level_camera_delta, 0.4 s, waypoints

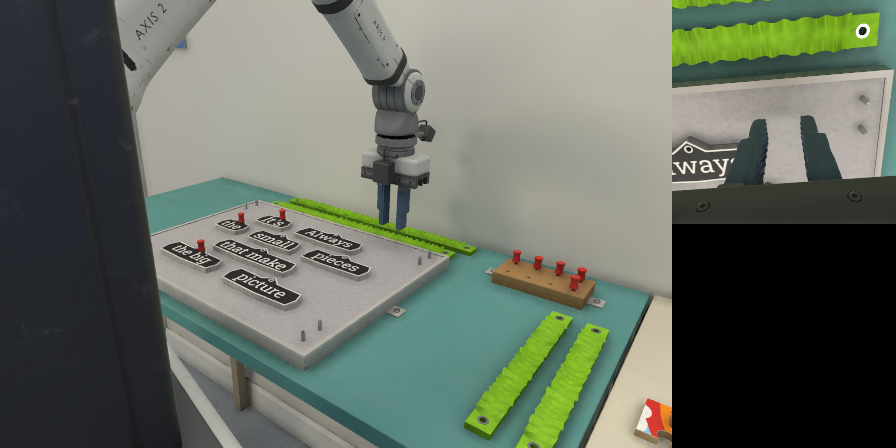R 100 308 816, -1 100 1, 77 1 -64, 26. Base. Camera 1183, 0 36 93, 100 0 0

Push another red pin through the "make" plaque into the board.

R629500420500500500500 B500500500
